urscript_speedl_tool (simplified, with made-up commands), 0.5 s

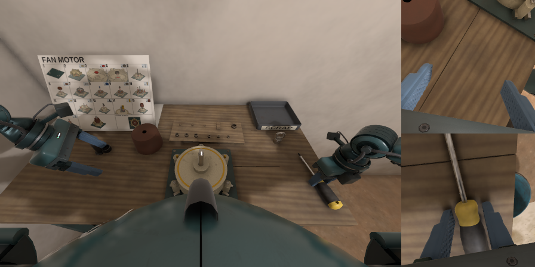R 394 473 206, 1 100 -2, 99 -1 12, 36. L -289 360 228, 49 86 14, 30 -2 -95, 88. Base. Head 0 49. Camera 491, 0 75 66, 100 0 0

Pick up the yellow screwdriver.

right: speedl(in_tool([0.000, 0.000, 0.002, 0.00, 0.02, 0.00]), a=5)
right: rq_move(254)
left: speedl(in_tool([0.000, 0.000, 0.000, 0.00, 0.00, 0.00]), a=5)
left: rq_move(126)
set_base([0.000, 0.000, 0.000])
set_head([0.00, 0.00])
